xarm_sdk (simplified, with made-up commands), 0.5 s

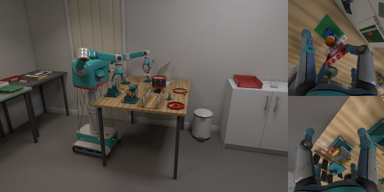R 475 -277 225, -1 0 -100, 0 100 0, 126, tips 0 -73 123, 72 0 123, 0 72 123, -72 0 123. L 483 526 164, 0 0 -100, 99 -10 0, 57, tips 0 35 123, 80 0 120, 0 -36 123, -75 0 122. Base. Camera 1241 -1844 714, -30 89 -34, 95 32 0
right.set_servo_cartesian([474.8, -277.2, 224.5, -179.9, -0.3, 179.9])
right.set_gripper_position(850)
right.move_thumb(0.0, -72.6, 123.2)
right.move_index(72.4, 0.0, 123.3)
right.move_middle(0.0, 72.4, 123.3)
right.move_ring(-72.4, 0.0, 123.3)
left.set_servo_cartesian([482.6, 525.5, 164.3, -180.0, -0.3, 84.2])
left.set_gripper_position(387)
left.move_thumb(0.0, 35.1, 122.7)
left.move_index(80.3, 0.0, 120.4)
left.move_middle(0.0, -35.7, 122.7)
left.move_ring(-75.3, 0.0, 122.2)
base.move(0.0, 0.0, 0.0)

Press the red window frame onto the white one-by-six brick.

right.move_thumb(0.0, -72.5, 123.2)
right.move_index(72.3, 0.0, 123.3)
right.move_middle(0.0, 72.3, 123.3)
right.move_ring(-72.3, 0.0, 123.3)
left.set_servo_cartesian([481.4, 525.1, 162.6, -180.0, -0.3, 84.3])
left.set_gripper_position(285)
left.move_thumb(0.0, 14.6, 115.7)
left.move_index(83.5, 0.0, 118.1)
left.move_middle(0.0, -6.6, 111.6)
left.move_ring(-75.8, 0.0, 121.8)
